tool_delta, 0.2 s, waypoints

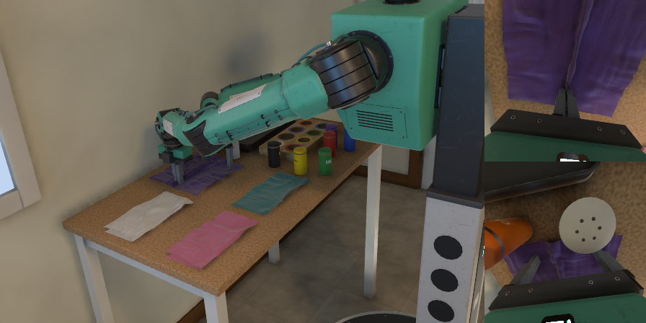R -149 766 1642, 0 100 0, 81 0 -59, 107. L -269 766 1510, 0 100 -1, 81 -1 -58, 2. Base. Camera 779, -3 43 90, 100 8 0

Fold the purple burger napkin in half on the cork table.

R499499496500500500501 L499500501500500500501 B500500500
